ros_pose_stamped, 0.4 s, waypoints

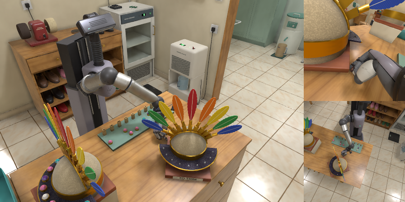R 610 -231 12, 56 -7 -83, -12 -99 0, 0, tips 17 37 68, 15 39 104, 5 37 63, -9 34 56. Base. Camera 892 -985 839, -35 73 -58, 90 43 -1
pose: {position: {x: 0.6097, y: -0.2310, z: 0.0121}, orientation: {x: 0.954, y: -0.056, z: 0.293, w: 0.019}}
gripper: {position: 0.0000}
thumb: {thumb_x: 0.0172, thumb_y: 0.0370, thumb_z: 0.0677}
index: {index_x: 0.0146, index_y: 0.0390, index_z: 0.1042}
middle: {middle_x: 0.0050, middle_y: 0.0366, middle_z: 0.0625}
ring: {ring_x: -0.0088, ring_y: 0.0339, ring_z: 0.0556}
base: {forward: 0.0000, left: 0.0000, turn_left: 0.000}

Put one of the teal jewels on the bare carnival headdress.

pose: {position: {x: 0.6153, y: -0.2247, z: 0.0141}, orientation: {x: 0.953, y: -0.049, z: 0.297, w: 0.013}}
thumb: {thumb_x: 0.0175, thumb_y: 0.0372, thumb_z: 0.0680}
index: {index_x: 0.0197, index_y: 0.0156, index_z: 0.0901}
middle: {middle_x: 0.0050, middle_y: 0.0367, middle_z: 0.0629}
ring: {ring_x: -0.0088, ring_y: 0.0335, ring_z: 0.0558}
base: {forward: 0.0000, left: -0.0001, turn_left: -0.001}
